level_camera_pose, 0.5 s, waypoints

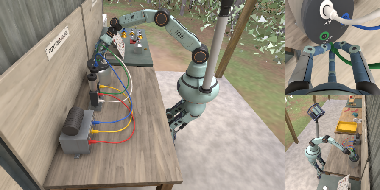R -299 554 1183, -53 77 -35, -64 -64 -44, 12, tips 0 -13 145, 14 4 145, -13 5 145. Base. Camera 1607, 5 63 78, 100 -8 0
R425639546447577465436436456012t500500500i500500500m500500500 B500500500

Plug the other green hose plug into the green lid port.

R425641545450578463434438458000t500504498i477499487m520492488
